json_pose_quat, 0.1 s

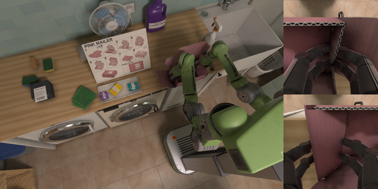R 518 -80 955, 14 12 -98, -2 99 12, 51, tips 18 -37 147, 18 30 146, -18 27 146, -18 -38 146. L 510 112 929, 9 6 -99, 3 100 7, 0, tips 19 9 145, 18 -5 146, -18 -4 146, -18 9 146. Base. Camera 64 549 2021, 34 -14 -93, -34 -94 2
{"right": {"position": [0.518, -0.080, 0.955], "rotation": [0.068, -0.006, 0.996, 0.059], "gripper": 0.051, "thumb": [0.018, -0.037, 0.147], "index": [0.018, 0.030, 0.146], "middle": [-0.018, 0.027, 0.146], "ring": [-0.018, -0.038, 0.146]}, "left": {"position": [0.510, 0.112, 0.929], "rotation": [0.043, 0.016, 0.998, 0.032], "gripper": 0.000, "thumb": [0.019, 0.009, 0.145], "index": [0.018, -0.005, 0.146], "middle": [-0.018, -0.004, 0.146], "ring": [-0.018, 0.009, 0.146]}, "base": [0.000, 0.000, 0.000]}

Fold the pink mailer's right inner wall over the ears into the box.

{"right": {"position": [0.519, -0.082, 0.951], "rotation": [0.068, -0.006, 0.996, 0.057], "gripper": 0.030, "thumb": [0.018, -0.024, 0.144], "index": [0.018, 0.013, 0.142], "middle": [-0.018, 0.014, 0.142], "ring": [-0.018, -0.022, 0.144]}, "left": {"position": [0.509, 0.112, 0.922], "rotation": [0.039, 0.017, 0.999, 0.032], "thumb": [0.019, -0.002, 0.141], "index": [0.017, 0.005, 0.142], "middle": [-0.019, 0.006, 0.141], "ring": [-0.019, -0.005, 0.140]}}
